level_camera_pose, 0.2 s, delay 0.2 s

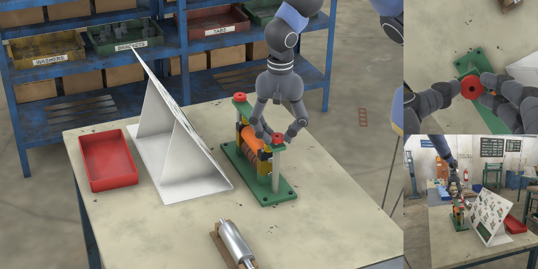R 161 841 1313, 0 100 0, -97 0 24, 24, tips 0 -25 176, 15 22 177, -15 21 177. Base. Camera 1034, -2 54 84, 100 3 0
R540710578500600500403500524024t500500500i500500500m500500500 B500500500

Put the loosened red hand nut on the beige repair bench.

R541706579500600501406500533009t500528488i500479492m500480492
